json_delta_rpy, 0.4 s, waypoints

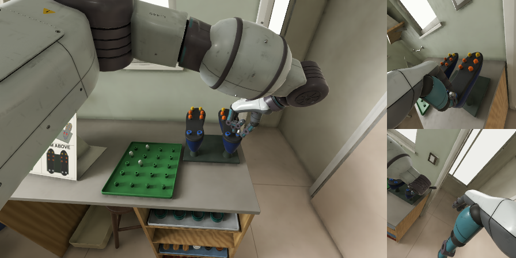R 469 -433 469, 0 0 -100, 100 0 0, 119, tips 21 -14 152, 30 130 154, 6 130 155. L 706 -144 175, 5 6 -100, -57 -82 -8, 3, tips 21 -41 154, 24 -75 155, 9 -55 93. Base. Head 3 36. Camera 243 5 514, 81 4 -59, 5 -100 0

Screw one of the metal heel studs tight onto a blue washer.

{"right": {"position": {"x": 0.1, "y": 0.0, "z": 0.0}, "thumb": {"thumb_x": 0.0, "thumb_y": 0.1, "thumb_z": 0.0}, "index": {"index_x": 0.0, "index_y": -0.1, "index_z": 0.0}}, "left": {"position": {"x": 0.8, "y": 0.1, "z": -0.9}, "rotation": {"roll": -0.1, "pitch": 0.0, "yaw": -10.5}, "grip": 0.00, "thumb": {"thumb_x": 3.1, "thumb_y": -29.5, "thumb_z": -11.4}, "index": {"index_x": 5.1, "index_y": 29.6, "index_z": -12.3}, "middle": {"middle_x": 0.0, "middle_y": 0.4, "middle_z": -6.6}}, "base": {"forward": 0.0, "left": 0.1, "turn_left": 0.0}}
